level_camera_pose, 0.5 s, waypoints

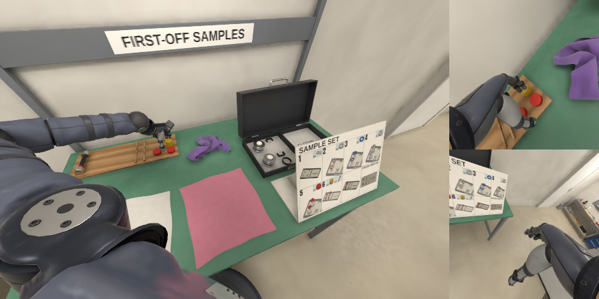R 578 233 -41, 0 100 0, 52 0 85, 96, tips 15 -12 123, 21 106 124, 4 106 125, -13 107 122, -28 104 102. L -287 511 544, 0 100 0, 1 0 -100, 69, tips 15 -5 125, 24 -88 125, 6 -89 125, -10 -40 66, -21 -39 59. Base. Head 32 46. Camera 1459, 0 72 70, 100 0 0
R645558240500600500552500585096t500500500i500500500m500500500r500500500l500500500 L428628386500600500501500400069t500500500i500500500m500500500r500500500l500500500 B500500500 E500500

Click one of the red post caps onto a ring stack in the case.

L411641388500600500514500401069
